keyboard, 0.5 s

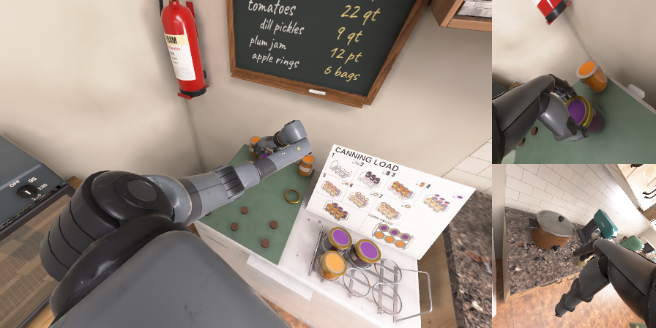R 626 298 -112, 2 100 0, 97 -2 25, 96, tips 17 -13 122, 29 106 123, 6 107 125, -18 107 121. L 95 625 608, 0 100 0, 84 0 -54, 64, tips 17 -6 123, 27 -87 125, 6 -88 124, -14 -43 56. Base. Camera 740, 0 75 66, 100 0 0

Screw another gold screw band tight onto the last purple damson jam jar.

L> f16 q4 x15
